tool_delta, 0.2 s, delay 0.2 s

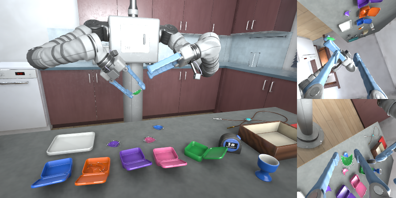R -50 188 663, 62 71 34, 78 -62 -13, 54. L 16 97 608, -89 40 -19, -1 -45 -89, 50. Camera 366, 1 33 95, 100 -3 0

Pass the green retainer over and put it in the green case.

R529538475487490465495 L485489490513500518500
